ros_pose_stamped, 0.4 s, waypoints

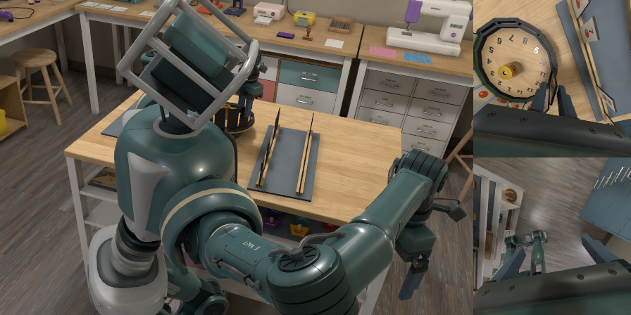R 343 -337 254, 0 0 -100, 0 -100 0, 110. L 353 499 131, 0 6 -100, 38 -92 -5, 22. Base. Camera -115 -772 835, 28 78 -55, 95 -29 7
right_pose: {position: {x: 0.3426, y: -0.3368, z: 0.2536}, orientation: {x: -1.000, y: 0.000, z: 0.000, w: 0.000}}
right_gripper: {position: 0.1100}
left_pose: {position: {x: 0.3526, y: 0.4988, z: 0.1309}, orientation: {x: -0.981, y: -0.194, z: -0.005, w: 0.029}}
left_gripper: {position: 0.0220}
base: {forward: 0.0000, left: 0.0000, turn_left: 0.000}

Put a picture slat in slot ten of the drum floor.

right_pose: {position: {x: 0.3426, y: -0.3369, z: 0.2536}, orientation: {x: -1.000, y: 0.000, z: 0.000, w: 0.000}}
left_pose: {position: {x: 0.3512, y: 0.4801, z: 0.1769}, orientation: {x: -0.975, y: -0.221, z: -0.005, w: 0.026}}
base: {forward: -0.0002, left: 0.0001, turn_left: 0.000}
